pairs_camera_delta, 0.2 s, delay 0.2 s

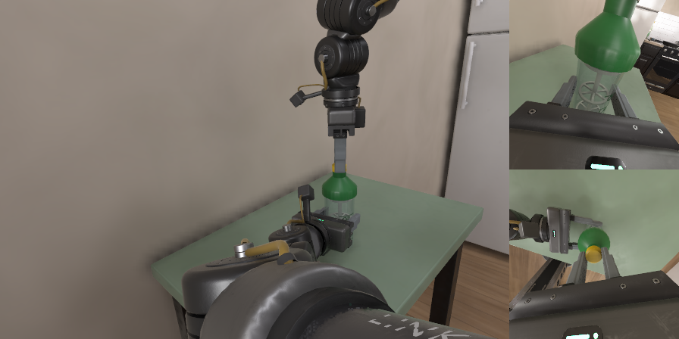R 174 -12 658, 9 93 36, 21 -37 91, 27. L 187 101 705, 59 -18 79, 81 14 -57, 61. Camera 432, -9 -93 -36

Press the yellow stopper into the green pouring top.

R: position x=+0 y=-5 z=-2 rotation rx=+0.0 ry=+0.0 rz=+0.0 grip=-27 | L: position x=+0 y=+1 z=+0 rotation rx=-0.1 ry=-0.1 rz=+0.1 grip=-10
